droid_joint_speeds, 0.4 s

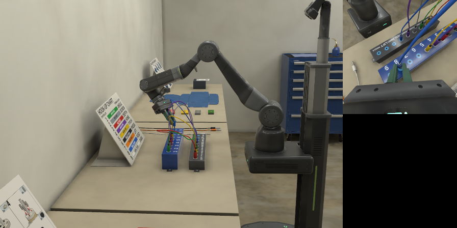R joints 6 51 59 16 105 -155, 550 -49 930, -54 33 -77, 52 86 0, 12. Torso joints 406. Base. Camera 380 1945 1487, 8 -96 -25, -100 -8 -2

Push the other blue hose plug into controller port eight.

[0.01, 0.04, 0.01, 0.03, -0.04, -0.04, 1.00, 0.000, 0.000, 0.000, 0.000]
